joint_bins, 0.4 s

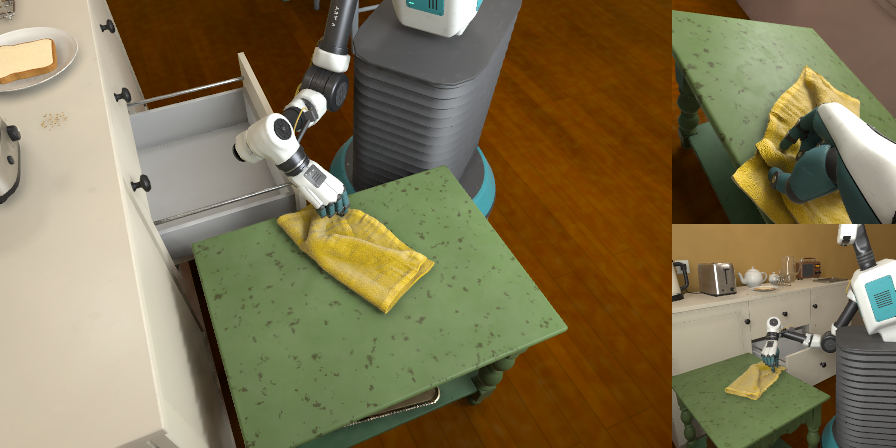R joints 42 1 85 -137 104 110, 512 -21 555, -13 7 -99, 11 99 6, 11, tips 15 31 123, 15 71 125, 7 44 70, -9 40 63, -21 39 56. Torso joints 85. Camera 1096 311 1383, -53 -29 -80, -48 88 0

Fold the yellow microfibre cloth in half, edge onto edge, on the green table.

132 121 132 105 140 130 32 128 128 128 128 128 128 128 128 130 128 128 129 128 128 129 128
